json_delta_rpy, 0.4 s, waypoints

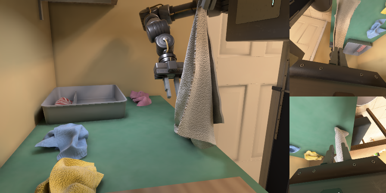R 396 -32 131, -2 59 -81, -100 -2 1, 24. L 388 187 395, 1 -58 -82, 100 2 0, 3. Base. Camera 617 674 301, -16 -96 -24, -99 16 0

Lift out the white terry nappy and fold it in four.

{"right": {"position": {"x": 1.3, "y": 2.9, "z": -15.0}, "rotation": {"roll": 3.5, "pitch": -0.1, "yaw": 0.0}}, "left": {"position": {"x": -0.6, "y": 1.9, "z": 2.1}, "rotation": {"roll": 0.5, "pitch": -0.1, "yaw": 0.0}, "grip": 0.04}}
